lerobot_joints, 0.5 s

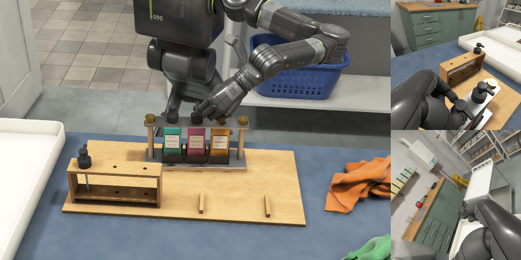R joints 118 50 -67 118 -128 93 -25, 497 -187 536, 83 53 -18, 50 -85 -17, 96, tips 15 -12 123, 21 106 124, 4 106 125, -13 107 122, -28 104 102. L joints 55 77 -47 108 102 -48 33, 475 280 190, -1 -65 -76, -100 4 -1, 4, tips 17 -31 124, 16 -56 126, 7 -45 62, -11 -43 56, -22 -42 51. Torso joints 295. Base. Camera 1506 695 933, -75 -31 -59, -40 92 3
{"right_j1.pos": 117.8, "right_j2.pos": 49.6, "right_j3.pos": -67.4, "right_j4.pos": 118.0, "right_j5.pos": -127.9, "right_j6.pos": 93.1, "right_j7.pos": -24.7, "right_grip.pos": 100, "right_thumb_x.pos": 14.9, "right_thumb_y.pos": -12.0, "right_thumb_z.pos": 123.1, "right_index_x.pos": 21.1, "right_index_y.pos": 105.6, "right_index_z.pos": 124.2, "right_middle_x.pos": 3.9, "right_middle_y.pos": 106.3, "right_middle_z.pos": 125.3, "right_ring_x.pos": -12.6, "right_ring_y.pos": 106.7, "right_ring_z.pos": 121.6, "right_little_x.pos": -28.2, "right_little_y.pos": 104.4, "right_little_z.pos": 102.2, "left_j1.pos": 54.9, "left_j2.pos": 77.3, "left_j3.pos": -46.7, "left_j4.pos": 107.5, "left_j5.pos": 101.9, "left_j6.pos": -47.6, "left_j7.pos": 33.0, "left_grip.pos": 5, "left_thumb_x.pos": 16.7, "left_thumb_y.pos": -31.0, "left_thumb_z.pos": 124.3, "left_index_x.pos": 15.9, "left_index_y.pos": -56.0, "left_index_z.pos": 125.6, "left_middle_x.pos": 6.7, "left_middle_y.pos": -44.9, "left_middle_z.pos": 62.5, "left_ring_x.pos": -10.5, "left_ring_y.pos": -43.0, "left_ring_z.pos": 56.1, "left_little_x.pos": -21.8, "left_little_y.pos": -41.6, "left_little_z.pos": 50.6, "t1.pos": 295.3, "forward.pos": 0.0, "left.pos": 0.0, "turn_left.pos": 0.0}

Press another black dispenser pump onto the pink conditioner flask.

{"right_j1.pos": 117.8, "right_j2.pos": 49.6, "right_j3.pos": -67.4, "right_j4.pos": 117.9, "right_j5.pos": -127.9, "right_j6.pos": 93.1, "right_j7.pos": -24.7, "right_grip.pos": 100, "right_thumb_x.pos": 14.9, "right_thumb_y.pos": -12.0, "right_thumb_z.pos": 123.1, "right_index_x.pos": 21.1, "right_index_y.pos": 105.6, "right_index_z.pos": 124.3, "right_middle_x.pos": 3.9, "right_middle_y.pos": 106.3, "right_middle_z.pos": 125.3, "right_ring_x.pos": -12.6, "right_ring_y.pos": 106.7, "right_ring_z.pos": 121.6, "right_little_x.pos": -28.2, "right_little_y.pos": 104.3, "right_little_z.pos": 102.2, "left_j1.pos": 55.2, "left_j2.pos": 77.0, "left_j3.pos": -46.7, "left_j4.pos": 107.4, "left_j5.pos": 101.7, "left_j6.pos": -48.6, "left_j7.pos": 33.2, "left_grip.pos": 9, "left_thumb_x.pos": 16.3, "left_thumb_y.pos": -27.5, "left_thumb_z.pos": 124.4, "left_index_x.pos": 15.5, "left_index_y.pos": -58.5, "left_index_z.pos": 125.7, "left_middle_x.pos": 6.6, "left_middle_y.pos": -44.7, "left_middle_z.pos": 62.7, "left_ring_x.pos": -10.7, "left_ring_y.pos": -43.3, "left_ring_z.pos": 56.0, "left_little_x.pos": -21.2, "left_little_y.pos": -41.2, "left_little_z.pos": 51.2, "t1.pos": 295.4, "forward.pos": -0.1, "left.pos": 0.0, "turn_left.pos": 0.0}
